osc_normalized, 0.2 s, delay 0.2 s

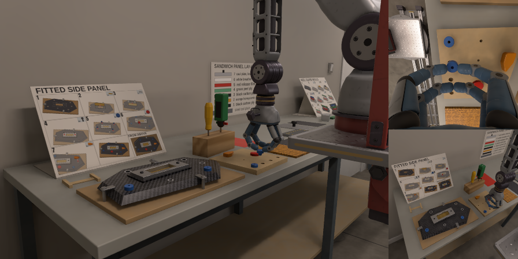R 517 -26 58, 1 0 -100, 100 5 1, 16, tips 19 -17 131, 18 15 131, -18 8 127, -18 -7 127. Camera -37 820 311, 71 -68 -18, -69 -72 0

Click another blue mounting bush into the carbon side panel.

[0.155, 0.220, 0.036, 0.000, -0.003, -0.016, 0.98, 0.001, -0.016, 0.010, 0.000, 0.020, 0.014, 0.000, 0.017, 0.013, 0.000, -0.020, 0.016]
